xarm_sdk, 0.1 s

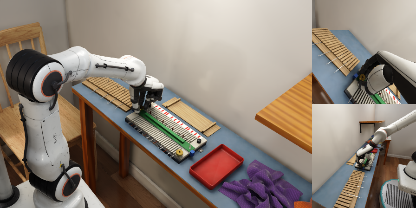R 516 185 49, 0 0 -100, 92 39 0, 21, tips 22 44 176, 34 87 178, 9 87 178, -14 57 94, -30 56 84. Base. Camera -182 -648 936, 53 57 -62, 77 -63 8
arm.set_servo_cartesian([516.0, 185.5, 49.2, -179.8, 0.1, 112.9])
arm.set_gripper_position(132)
arm.move_thumb(21.7, 44.4, 176.2)
arm.move_index(34.0, 86.6, 178.5)
arm.move_middle(9.0, 87.0, 177.7)
arm.move_ring(-13.9, 57.0, 93.9)
arm.move_little(-30.3, 56.0, 84.4)
base.move(0.0, 0.0, 0.0)

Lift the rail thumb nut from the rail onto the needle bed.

arm.set_servo_cartesian([515.8, 185.3, 48.9, -179.8, 0.1, 112.9])
arm.set_gripper_position(107)
arm.move_thumb(21.6, 45.9, 176.2)
arm.move_index(33.8, 86.8, 178.1)
arm.move_middle(9.0, 82.1, 177.7)
arm.move_little(-29.9, 56.1, 83.8)
base.move(0.2, 0.0, 0.0)
